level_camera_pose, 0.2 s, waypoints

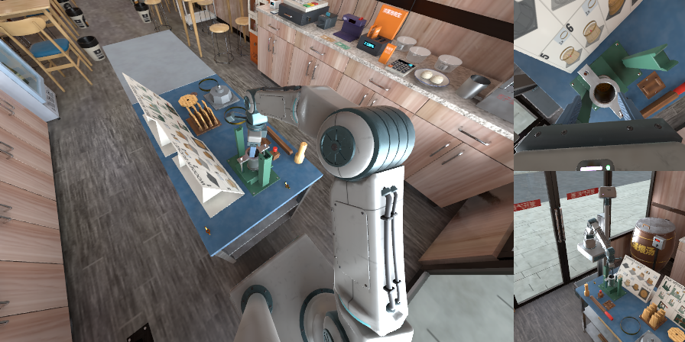R -20 555 454, -11 99 0, 0 0 100, 68. Base. Head 56 59. Camera 1533, 0 85 52, 100 0 0
R495639363489599500500500600068 B500500500 E500500

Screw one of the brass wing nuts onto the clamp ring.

R493631351491600501511500599062 B501500500 E498499
